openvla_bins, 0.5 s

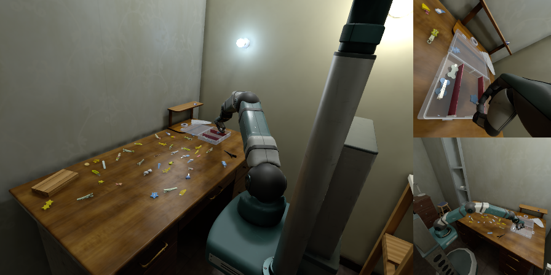R 93 -34 1427, 15 84 52, -40 -43 81, 0, tips 18 35 106, 19 50 108, 6 44 67. Base. Camera 1342, 8 -91 -41

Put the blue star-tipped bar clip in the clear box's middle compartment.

92 140 162 125 122 130 1 127 129 128 129 126 127 128 128 127 128 128 128
